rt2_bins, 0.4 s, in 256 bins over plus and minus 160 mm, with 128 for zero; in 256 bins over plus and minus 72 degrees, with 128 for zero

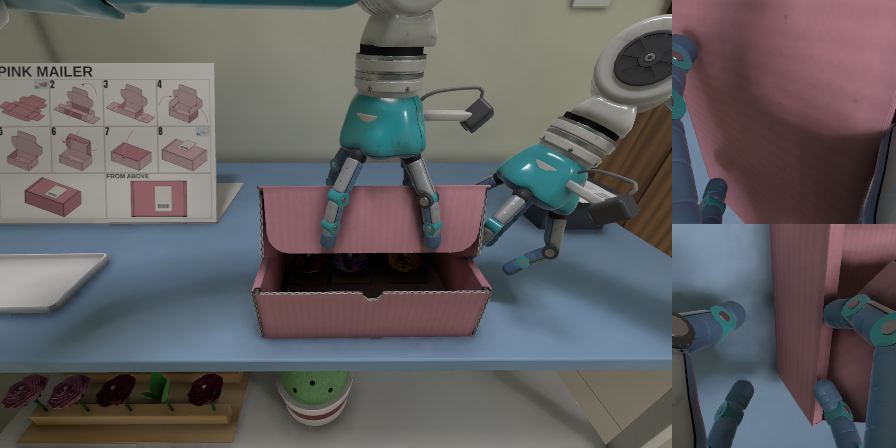R 457 -187 78, 0 42 -91, 72 63 30, 65, tips 0 -40 123, 41 0 123, 0 39 123, -40 0 123. L 447 -45 130, 5 1 -100, -71 -71 -4, 126, tips 0 73 123, 71 0 123, 0 -71 123, -73 0 122. Base. Head 0 32. Camera 164 0 289, 85 0 -53, 0 -100 0

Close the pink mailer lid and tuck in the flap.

0 128 128 128 128 128 128 115 128 128 128 127 128 128 128 129 128 128 128 128 124 128 112 128 126 129 0 128 126 128 128 128 128 128 128 128 129 128 128 128 128 128 128 128
